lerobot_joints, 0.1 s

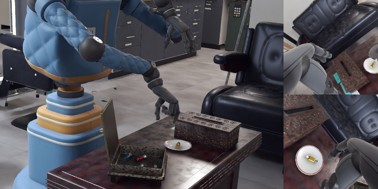R joints 73 11 -102 85 -156 73 -99, 546 -5 127, 1 -16 -99, 99 16 -2, 33, tips 17 12 123, 27 80 125, 6 44 75, -13 41 66. L joints 59 34 -42 136 36 -116 60, 479 164 394, 0 0 -100, -100 0 0, 96, tips 17 13 122, 29 -106 123, 6 -107 125, -18 -107 121. Torso joints 240. Camera 1401 -1458 710, -54 80 -28, 82 57 5
{"right_j1.pos": 73.2, "right_j2.pos": 10.6, "right_j3.pos": -101.5, "right_j4.pos": 85.0, "right_j5.pos": -155.7, "right_j6.pos": 72.6, "right_j7.pos": -98.9, "right_grip.pos": 35, "right_thumb_x.pos": 16.9, "right_thumb_y.pos": 12.2, "right_thumb_z.pos": 123.4, "right_index_x.pos": 26.6, "right_index_y.pos": 80.0, "right_index_z.pos": 125.0, "right_middle_x.pos": 5.6, "right_middle_y.pos": 43.9, "right_middle_z.pos": 74.7, "right_ring_x.pos": -13.1, "right_ring_y.pos": 40.5, "right_ring_z.pos": 66.3, "left_j1.pos": 59.0, "left_j2.pos": 33.7, "left_j3.pos": -41.7, "left_j4.pos": 135.6, "left_j5.pos": 36.3, "left_j6.pos": -115.6, "left_j7.pos": 60.2, "left_grip.pos": 100, "left_thumb_x.pos": 16.9, "left_thumb_y.pos": 12.6, "left_thumb_z.pos": 122.0, "left_index_x.pos": 29.1, "left_index_y.pos": -106.0, "left_index_z.pos": 123.5, "left_middle_x.pos": 5.6, "left_middle_y.pos": -106.9, "left_middle_z.pos": 124.6, "left_ring_x.pos": -18.0, "left_ring_y.pos": -107.0, "left_ring_z.pos": 121.0, "t1.pos": 240.1}

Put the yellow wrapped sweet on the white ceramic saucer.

{"done": true}
